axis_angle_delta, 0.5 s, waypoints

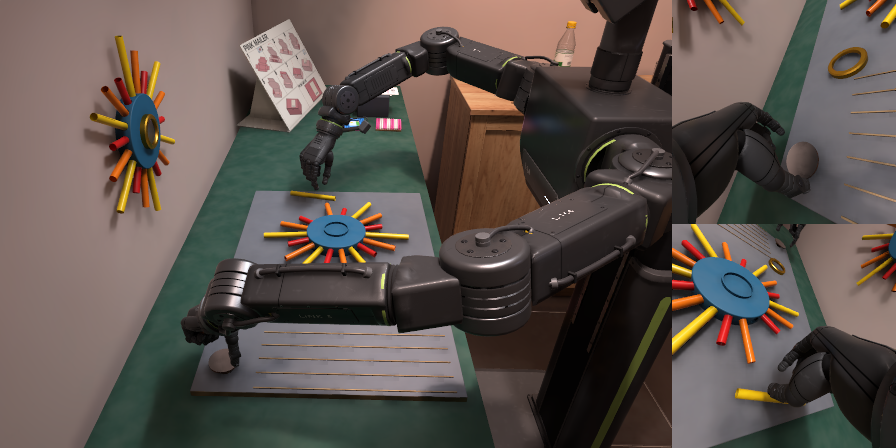R 540 -241 66, -2 -2 -100, 60 80 -3, 9, tips 13 24 104, 13 55 105, 5 37 62, -8 34 55, -18 33 50. L 670 272 55, 0 0 -100, -71 71 0, 42, tips 13 -2 105, 13 -77 105, 5 -36 63, -8 -33 56, -18 -33 50. Base. Camera 480 808 635, 2 -84 -55, -100 -2 0

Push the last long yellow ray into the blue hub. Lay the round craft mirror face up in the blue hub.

right position: 2.0 -2.1 -2.1; rotation: 0.06 -0.02 1.00 24.6; gripper: 0.9; thumb: 0.0 0.0 0.0; index: 0.0 0.0 0.0; middle: 0.0 0.0 0.0; ring: 0.0 0.0 0.0; little: 0.1 0.0 0.1
left position: 0.0 0.0 0.0; rotation: -0.32 0.95 0.04 0.1; gripper: 4.2; thumb: 0.0 0.0 0.0; index: 0.0 0.0 0.0; middle: 0.0 0.0 0.0; ring: 0.0 0.0 0.0; little: 0.1 0.0 0.0
base: 0.0 0.0 0.0
